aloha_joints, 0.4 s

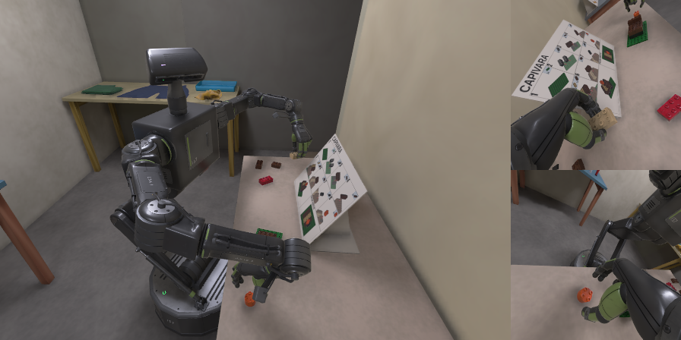R joints 93 43 -107 66 119 -108 -143, 453 -329 55, 0 -1 -100, -97 25 0, 62, tips 15 9 125, 24 85 125, 6 85 125, -10 40 66, -21 39 60. L joints 104 89 -98 115 106 -60 -23, 403 341 139, 1 0 -100, -70 72 -1, 26, tips 15 -24 124, 23 -66 125, 6 -65 126, -10 -43 56, -22 -42 51. Torso joints 308. Base. Camera 607 -697 680, -32 79 -52, 92 39 2
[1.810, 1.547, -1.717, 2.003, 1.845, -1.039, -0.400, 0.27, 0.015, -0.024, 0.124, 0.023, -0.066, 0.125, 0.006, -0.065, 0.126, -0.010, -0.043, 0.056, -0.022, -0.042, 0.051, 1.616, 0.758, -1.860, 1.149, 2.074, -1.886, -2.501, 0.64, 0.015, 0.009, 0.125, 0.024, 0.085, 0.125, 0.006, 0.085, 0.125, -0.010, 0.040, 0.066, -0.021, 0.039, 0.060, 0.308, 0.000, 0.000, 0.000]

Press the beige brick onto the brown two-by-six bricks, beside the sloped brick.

[1.782, 1.494, -1.686, 2.185, 1.814, -1.012, -0.301, 0.12, 0.016, -0.045, 0.119, 0.022, -0.056, 0.122, 0.005, -0.054, 0.121, -0.010, -0.042, 0.056, -0.022, -0.042, 0.051, 1.616, 0.757, -1.860, 1.147, 2.074, -1.886, -2.502, 0.65, 0.015, 0.008, 0.125, 0.024, 0.085, 0.125, 0.006, 0.086, 0.125, -0.010, 0.040, 0.066, -0.021, 0.039, 0.060, 0.308, 0.000, 0.000, 0.000]
